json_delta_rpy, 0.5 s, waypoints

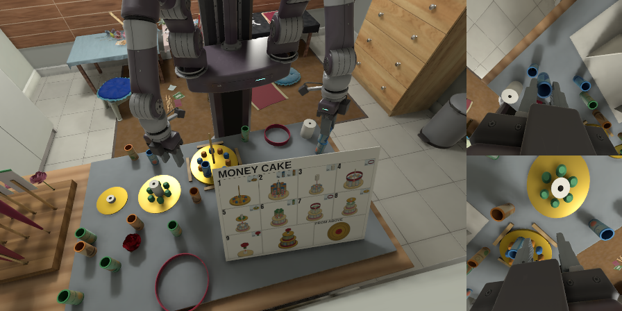R 427 -306 134, 4 4 -100, -57 -82 -6, 44. L 453 208 173, 14 10 -98, 63 -78 1, 26. Base. Camera 885 -193 725, -58 11 -81, 22 97 -3

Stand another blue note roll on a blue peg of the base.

{"right": {"position": {"x": -55.9, "y": -104.0, "z": -1.2}, "rotation": {"roll": -2.5, "pitch": -4.4, "yaw": 42.2}}, "left": {"position": {"x": -44.9, "y": -150.5, "z": 10.4}, "rotation": {"roll": -0.1, "pitch": 0.5, "yaw": -6.4}, "grip": 0.26}, "base": {"forward": 0.2, "left": 0.2, "turn_left": 0.0}}
